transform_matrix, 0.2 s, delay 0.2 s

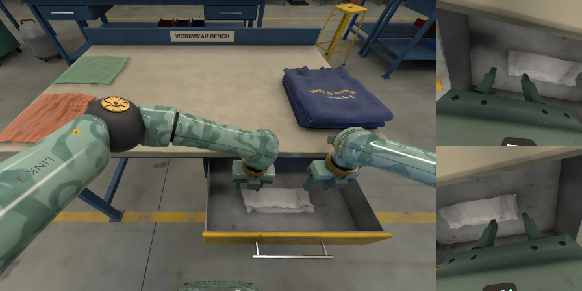R 432 -315 745, 0 1 -100, 4 -100 -1, 53. L 432 -95 742, 1 1 -100, -5 -100 -1, 53. Base. Head 0 52. Camera 186 -1 1265, 62 0 -78, 0 -100 0
right matrix: 0.999 0.037 0.005 0.432 0.037 -0.999 0.011 -0.315 0.005 -0.011 -1.000 0.745; gripper: 0.053
left matrix: 0.999 -0.045 0.012 0.432 -0.045 -0.999 0.012 -0.095 0.011 -0.013 -1.000 0.742; gripper: 0.053
base: 0.000 0.000 0.000
head: -0.001 0.899

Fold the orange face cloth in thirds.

right matrix: 0.987 0.161 0.007 0.431 0.161 -0.987 0.006 -0.294 0.008 -0.005 -1.000 0.823; gripper: 0.049
left matrix: 0.986 -0.168 0.011 0.433 -0.168 -0.986 0.019 -0.084 0.008 -0.021 -1.000 0.816; gripper: 0.049
